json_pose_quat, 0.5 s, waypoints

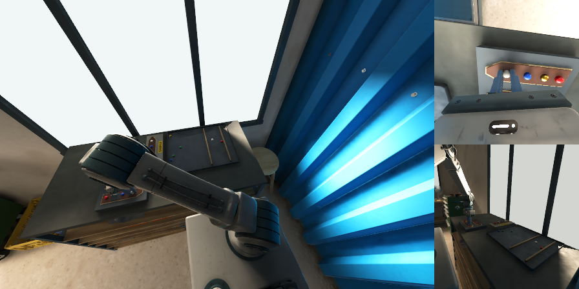R 381 485 50, 0 1 -100, -19 98 1, 15. Base. Camera -2 131 769, 62 -15 -77, -24 -97 0
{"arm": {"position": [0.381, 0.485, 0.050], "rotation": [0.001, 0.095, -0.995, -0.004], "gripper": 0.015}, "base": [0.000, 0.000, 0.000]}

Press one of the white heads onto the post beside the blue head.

{"arm": {"rotation": [0.003, 0.095, -0.995, 0.000], "gripper": 0.030}}
